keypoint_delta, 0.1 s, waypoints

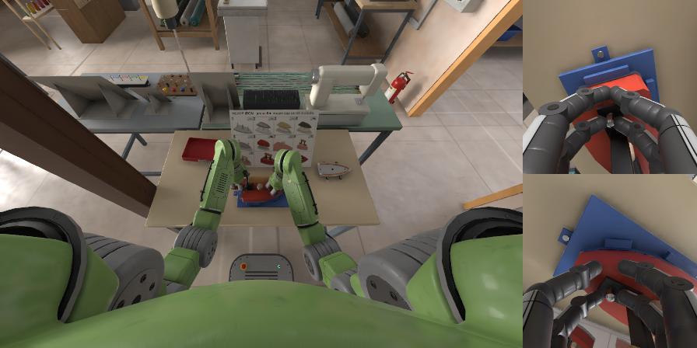R 72 729 342, -6 99 9, -83 0 -55, 15, tips 18 -15 146, 18 16 147, -18 16 147, -18 -15 147. L -88 730 356, 11 99 -4, 30 0 96, 0, tips 18 6 146, 18 -6 146, -18 -10 147, -18 11 147. Base. Head 0 60. Camera 820, 0 87 50, 100 0 0

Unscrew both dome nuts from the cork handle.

R500500500504500503496500498t500500500i500499500m500499500r500500500 L498500492496499508508499506t500498499i500503498m500505498r500494498 B500500501 E500499
